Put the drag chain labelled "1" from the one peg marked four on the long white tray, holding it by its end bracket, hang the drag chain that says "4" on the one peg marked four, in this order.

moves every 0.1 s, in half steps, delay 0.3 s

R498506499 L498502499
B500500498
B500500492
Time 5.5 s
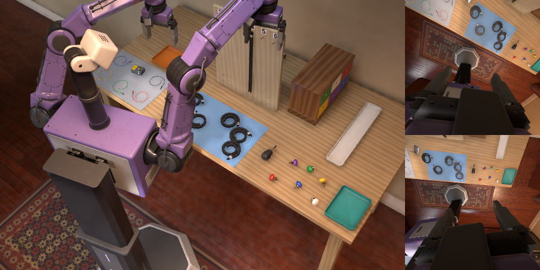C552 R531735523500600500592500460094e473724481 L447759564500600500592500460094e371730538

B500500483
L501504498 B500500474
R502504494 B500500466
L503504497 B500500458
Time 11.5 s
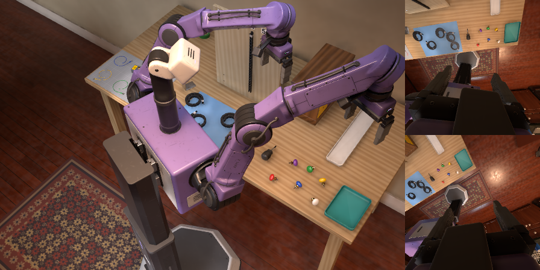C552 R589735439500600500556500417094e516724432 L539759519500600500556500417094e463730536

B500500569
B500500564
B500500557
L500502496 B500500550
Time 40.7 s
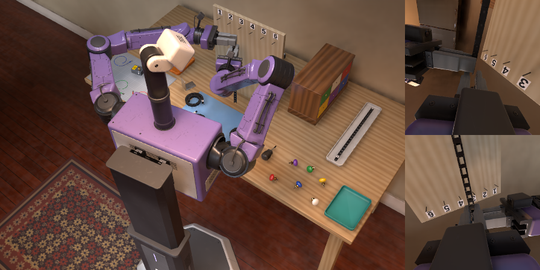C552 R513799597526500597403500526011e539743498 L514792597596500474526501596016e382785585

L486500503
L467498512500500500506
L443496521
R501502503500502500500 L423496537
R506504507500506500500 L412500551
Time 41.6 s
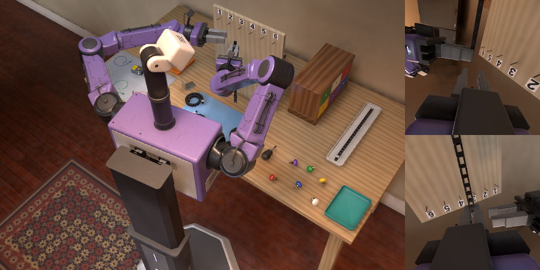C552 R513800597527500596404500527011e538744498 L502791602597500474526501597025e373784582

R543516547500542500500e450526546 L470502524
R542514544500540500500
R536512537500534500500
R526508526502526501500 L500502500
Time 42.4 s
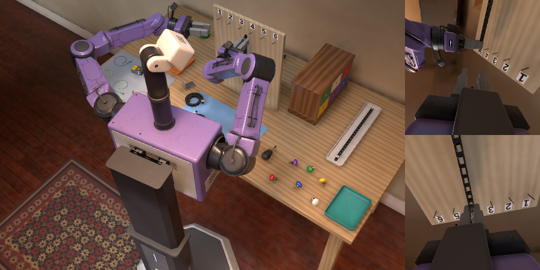C552 R525803611561500579421500561011e526752511 L488791614596500474526501596025e367785579

R502502501
R505504504
R506504507
R508504508
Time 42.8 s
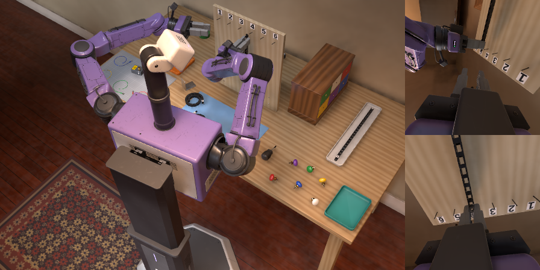C552 R526803611563500577423500563011e525753512 L488791613596500474526501596025e367785579

R508504508
R508504508
R508506508
hold
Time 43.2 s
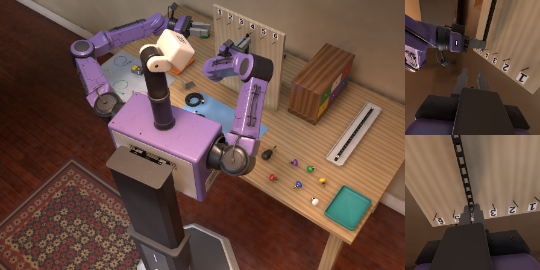C552 R527804612563500577423500563011e526754513 L488791614596500474526501596025e367785579

R505504504
hold
hold
hold
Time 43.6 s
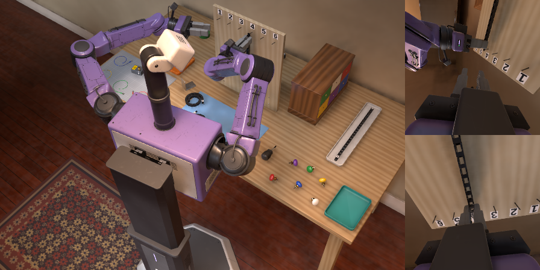C552 R528804614563500577423500563011e526755513 L488791614596500474526501596025e367785579

R502502501
R503504503
R506504507
R509506510
R510506513
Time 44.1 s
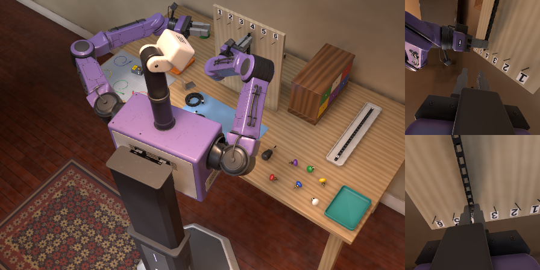C552 R528804614563500577423500563011e526755513 L488791613596500474526501596025e367785579

R512508514
R509506510
R506504507
hold
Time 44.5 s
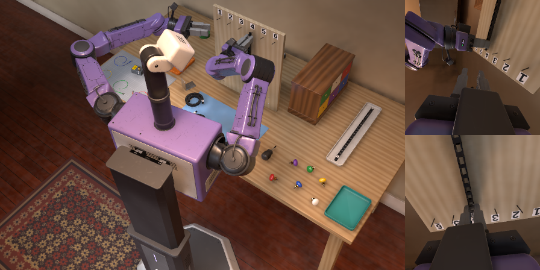C552 R529805616563500577423500563011e527756514 L488791613596500474526501596025e367785579

hold
hold
R500502500500500500523
hold
hold
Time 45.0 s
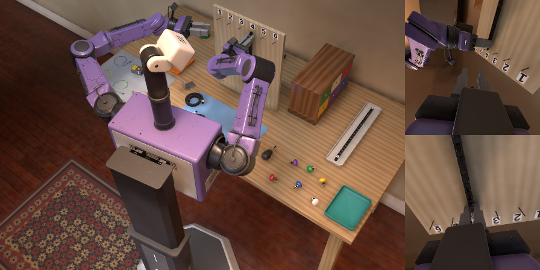C552 R530805617563500577423500563011e527757514 L488791614596500474526501596025e367785579

hold
R496502494
R489502484
R474502465
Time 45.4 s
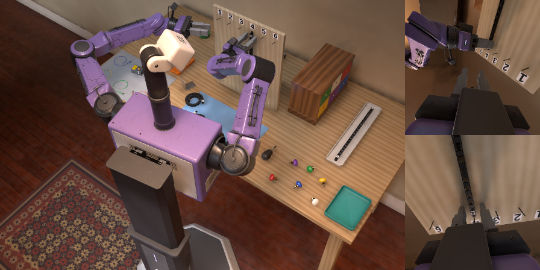C552 R530805617563500577423500563034e527757514 L488791614596500474526501596025e367785579

R455502443
R442500427
R435502419
R440502426e463460480
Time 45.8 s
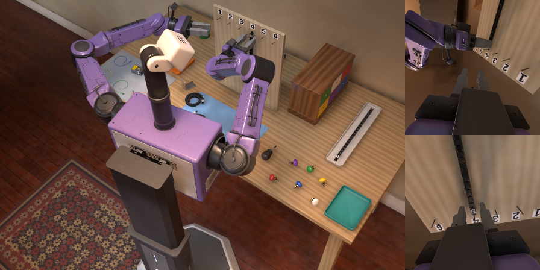C552 R529805615563500577423500563034e527756514 L488791614596500474526501596025e367785579

R456502442e468468484
R472502464
hold
R496504494
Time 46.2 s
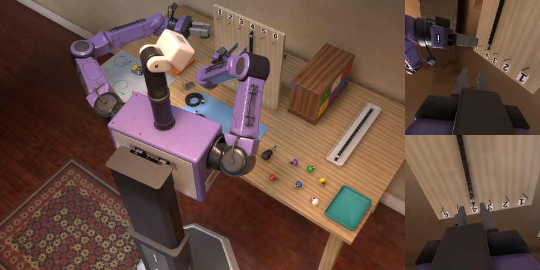C552 R518805602563500578422500563034e522750511 L488791613596500473527501596025e367785579

hold
hold
hold
hold
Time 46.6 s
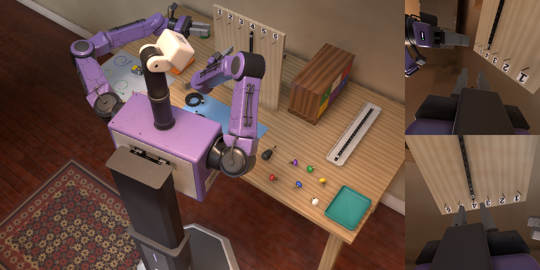C552 R515805598563500577423500563034e519748510 L488791613596500474526501596025e367785579

hold
hold
hold
hold
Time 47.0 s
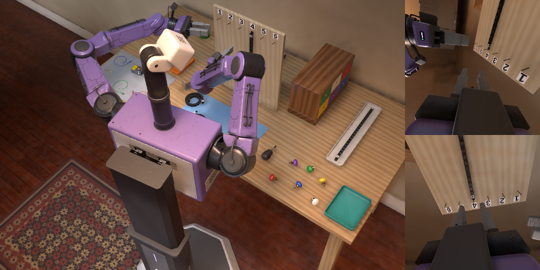C552 R515805598563500577423500563034e519748510 L488791613596500474526501596025e367785579

hold
hold
hold
hold
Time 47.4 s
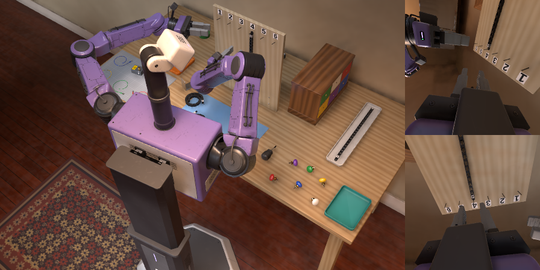C552 R515805598563500577423500563034e519748510 L488791614596500474526501596025e367785579

done
